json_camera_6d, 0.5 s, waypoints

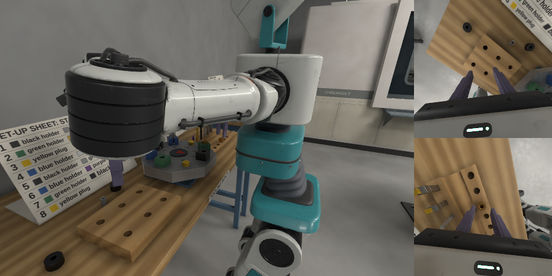R 85 -25 1230, -2 94 35, 61 28 -74, 45. L -229 92 540, -2 94 35, -36 -33 87, 60. Base. Camera 472, 2 -94 -35
{"right": {"position": [0.085, -0.025, 1.230], "rotation": [0.790, -0.197, 0.581, 0.613, 0.284, -0.737], "gripper": 0.045}, "left": {"position": [-0.229, 0.092, 0.540], "rotation": [-0.934, 0.108, -0.342, -0.358, -0.333, 0.872], "gripper": 0.060}, "base": [0.000, 0.000, 0.000]}

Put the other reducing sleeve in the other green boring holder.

{"right": {"position": [0.087, -0.023, 1.240], "rotation": [0.808, -0.197, 0.556, 0.589, 0.292, -0.753], "gripper": 0.045}, "left": {"position": [-0.229, 0.092, 0.539], "rotation": [-0.934, 0.109, -0.341, -0.358, -0.330, 0.873], "gripper": 0.060}, "base": [0.000, 0.000, 0.000]}
